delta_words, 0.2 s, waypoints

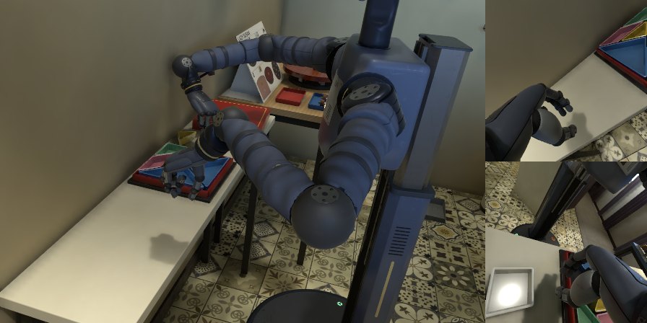R -55 605 1351, 3 100 -2, 74 -3 -67, 23, tips 15 28 125, 23 66 125, 6 66 126, -10 40 65, -21 40 59. L -82 552 890, 0 100 0, 95 0 -32, 23, tips 15 -28 125, 24 -66 125, 6 -66 125, -9 -40 66, -21 -39 60. Base. Camera 679, 4 46 89, 100 -9 0

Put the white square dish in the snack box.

R right 10 down 4 away 34 tipnear 4 cw 18 tipright 3 open 1i500500500m500500500r500500501l500499501 L right 0t500500500r500500500l500500500 B500500500
